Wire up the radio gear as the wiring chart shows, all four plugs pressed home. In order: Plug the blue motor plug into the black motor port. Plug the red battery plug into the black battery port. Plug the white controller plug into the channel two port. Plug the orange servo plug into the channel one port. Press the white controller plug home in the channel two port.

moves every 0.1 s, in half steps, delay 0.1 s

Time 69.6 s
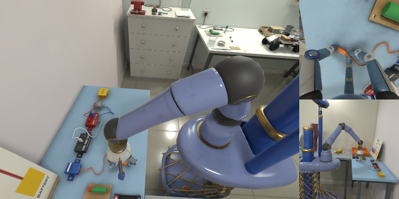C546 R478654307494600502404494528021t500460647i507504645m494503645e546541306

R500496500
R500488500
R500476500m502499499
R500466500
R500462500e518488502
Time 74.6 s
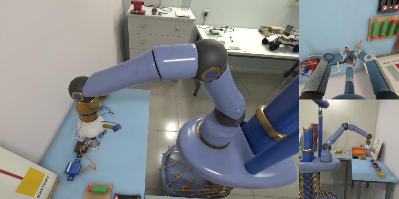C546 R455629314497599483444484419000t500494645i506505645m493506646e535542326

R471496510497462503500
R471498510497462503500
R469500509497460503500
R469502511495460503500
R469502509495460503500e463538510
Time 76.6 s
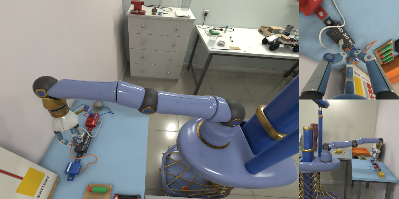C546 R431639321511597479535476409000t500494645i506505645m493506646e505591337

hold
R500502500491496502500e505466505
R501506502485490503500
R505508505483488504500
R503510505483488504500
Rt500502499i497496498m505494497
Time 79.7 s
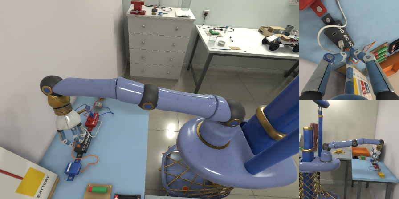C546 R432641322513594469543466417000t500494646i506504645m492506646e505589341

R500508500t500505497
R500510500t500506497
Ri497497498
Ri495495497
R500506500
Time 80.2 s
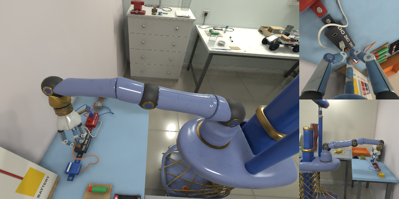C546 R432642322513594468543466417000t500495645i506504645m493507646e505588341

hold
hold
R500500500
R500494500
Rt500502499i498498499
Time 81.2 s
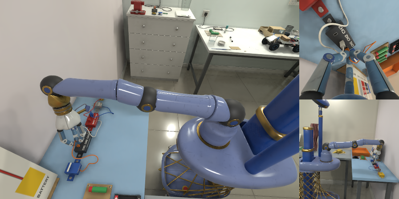C546 R432642322513594469543466417000t500494645i506504645m492506646e505592341

hold
R500504500
Rt500503499i496496498
Rt500504499i495494497
R500504500
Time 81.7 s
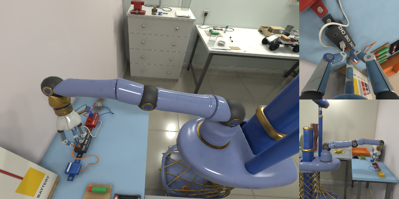C546 R432642322513594469544466417000t500494645i506504645m493506646e505590341

R500510498t500505498i495493497
R499516498t500506498i495492496
R499520498
R499522498
R499520498
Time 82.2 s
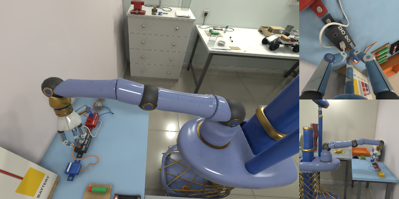C546 R432644322513594468544466417000t500495646i505504645m492507646e505589340

Rt500501498
Rt500502497i496493497
Rt500502496m505493496
R498506500i496495498
R498498500t500505497m505495497
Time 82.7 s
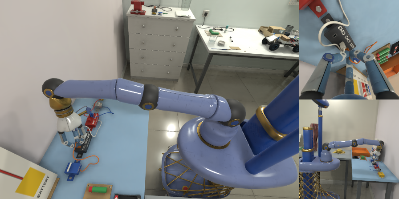C546 R432644321513594468544466417000t500493644i505503645m492505646e505589340

R498494500t500508498
R500490500t500503501
Rt500503500
Rm505494496
hold
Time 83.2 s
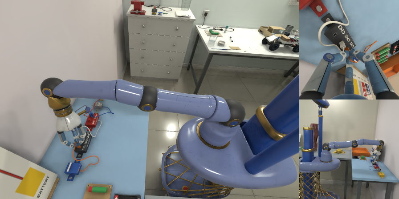C546 R432643321513594469543466416000t500493646i506503646m492505647e505591340

hold
Rt500492501i507505501m495502500
Rt500486501i512508501m491505500
Rt500485500m490506500
Ri506504501m494504501
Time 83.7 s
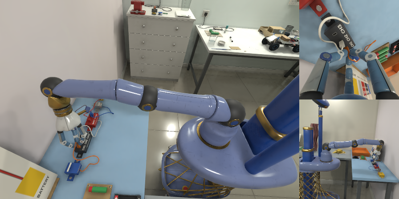C546 R432643321513594469543466417022t500480646i516509647m484509646e505590340

Rt500494500i501501500m499501500
hold
Rt500498501
Rt500499501
Rt500500501
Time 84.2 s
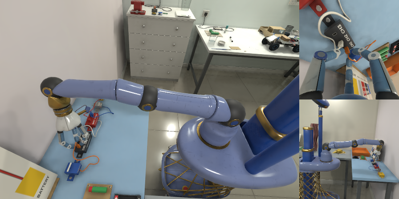C546 R432643321513594469543466417023t500478646i516509647m484509646e505591340

Rt500501501
hold
Rt500501500
R500498500t500501500
R500494498t500501500e496518501
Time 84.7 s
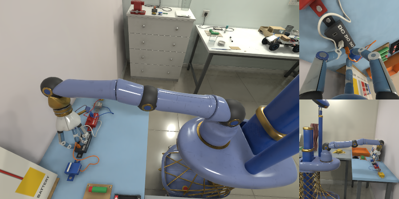C546 R432642321513594469543466416022t500481647i516509647m484509646e505591340

R500488498t500501500e500508498
R502482499t500501500e504482501
R505472497e506482501
R502472499e501502502
R500486500500502500500e498510500
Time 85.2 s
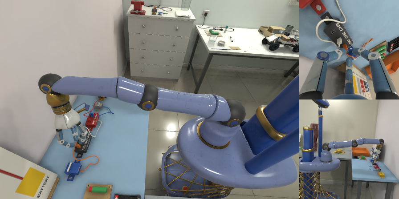C546 R432637321513594468543466417021t500482647i516509647m484509646e505590340

R500496500e500506500
hold
hold
hold
R499500504513494507500e510440500
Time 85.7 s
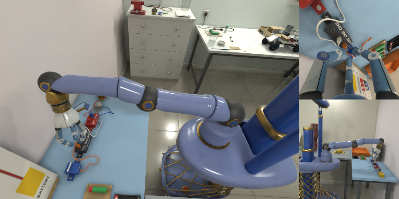C546 R432637321512594469543467416021t500482647i516509647m484509646e505591340

R500500510524488512500
R503496515531486516500
R500500516531486516500
R501502515529486515500
R499504514525488514500
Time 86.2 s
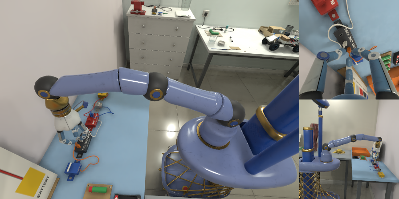C546 R432638325502600495556495418021t500482647i516509647m484509646e511572337

R500502510517492508500
hold
R500500500
hold
hold
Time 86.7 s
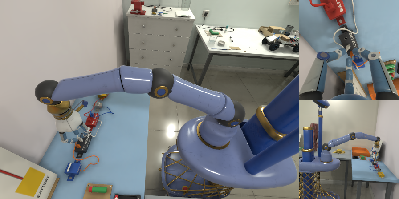C546 R432638326500600500558500419021t500482647i516509647m484509646e512569336

hold
R500508502500502502500
R499514504
R499518504
R500518500
R500514500
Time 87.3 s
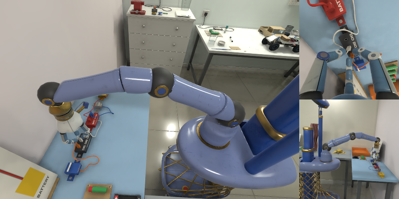C546 R432641327500600500558500418021t500482647i516509647m484509646e512569336

R500508500
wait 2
R500500500
hold
Rt500506501i496497500m504497500
Rt500507500i495497500
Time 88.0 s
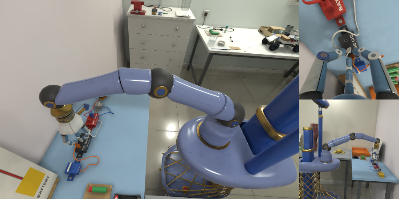C546 R432643327499600500558500418020t500482647i516509647m484509646e512569336

Rt500508499i495497500m505497500
Rt500509497i494497499m506497499
Ri493496498m506497499
Ri493496498m507496498
Ri493496497
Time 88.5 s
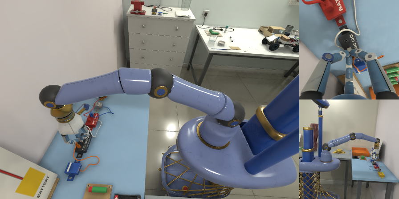C546 R432643327499600500558500418003t500492646i508505646m491505647e512569336

Ri492495496
Ri491494495
hold
hold
R500506500i491494494
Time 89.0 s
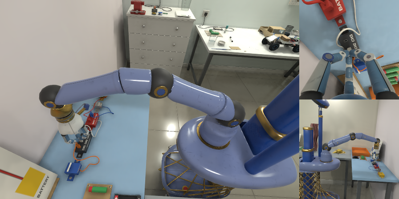C546 R432643327500600500558500418002t500492646i508504647m491505647e512569336

R500514500
R500518500
R498520500t500505498
R498522500t500508497
R498522500t500510497i491494495
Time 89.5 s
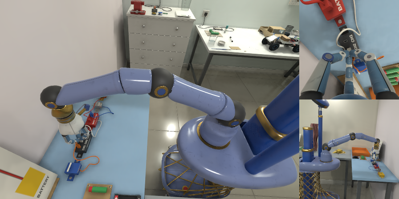C546 R432644327499600500558501418002t500493645i508505645m492505647e512569336

hold
Rt500509497i492494495
R500514498t500509496m508493495
R500508498
R500504498t500501499m506494497
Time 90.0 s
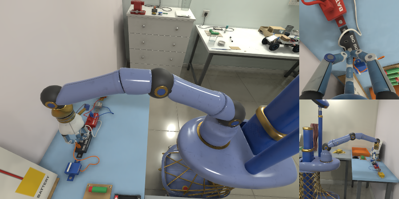C546 R432643327499600500558501418001t500495646i508507646m492506647e512569336

R500500498t500501498m508492495
Rt500501497i492493495m506494496
Rt500503496m505496497
Rt500505496m504498498
Rt500506497
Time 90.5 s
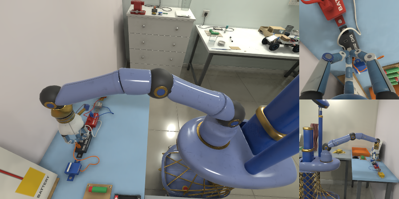C546 R432643327500600500558500418001t500492645i508504645m492503646e512569336

Rt500494502i504503502m496504501
Rt500487502i510506501m490507500
Rt500485502i512507502m489507500
Rt500492501i509505501
Rt500499500i502501500m497501500
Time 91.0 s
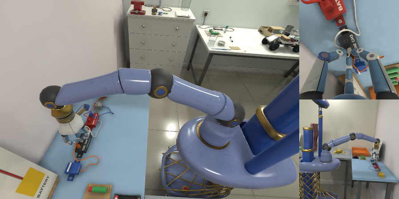C546 R432643327499600500558500418023t500479647i517510647m484510646e512569336

hold
Rt500502500m501499501
hold
R500498500t500501500
R500494500m501500500
R500490500
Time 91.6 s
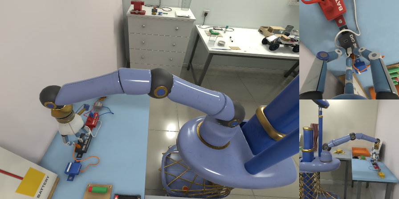C546 R432643327500600500558500418023t500481647i517510646m483510647e512569336

R502482500
R502476500
R502472500
R502474500
R502484499
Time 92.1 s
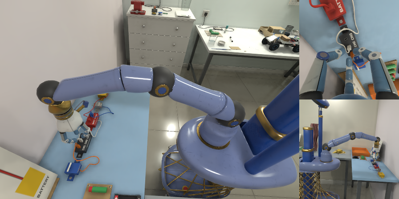C546 R432637327499600500558500418023t500481647i517510646m483510647e513567336

hold
hold
hold
R516482500t500495499i504502500m496502499
R535464500t500489499i509505500m491505499
R560450500t500484500i513508500m486508500
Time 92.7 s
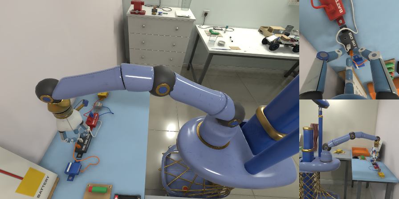C546 R435633327499600500558500418030t500477646i520511646m481511646e516561336

R577450498t500482500i516509500m484509500
R594454496t500484500i515509500m485509500
R604462496
R610470497
R612474496
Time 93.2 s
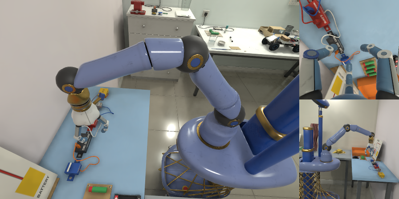C546 R456623326498600500557501418071t500456646i537522647m463522646e538538338

R610476496
R610476496
R606478497
R597478499
R579482498
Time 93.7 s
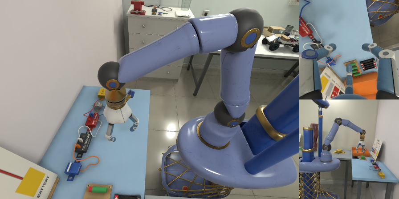C546 R487617324498600499557501418074t500455646i539523646m462523646e563526338

R558488499
R531494499
hold
hold
hold
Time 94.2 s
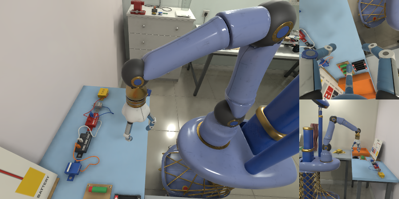C546 R494615324499600499557500418074t500455646i539523646m462523646e570524338

hold
hold
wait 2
R500500500502500500500
hold
hold
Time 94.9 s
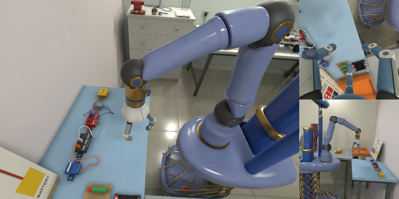C546 R494615324499600500558501418074t500455646i539523646m462523646e570524338

hold
hold
hold
hold
hold
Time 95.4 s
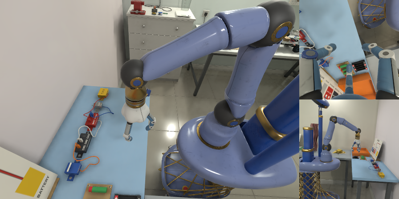C546 R494615324499600500557501418074t500455646i539523646m462523646e570524338

done
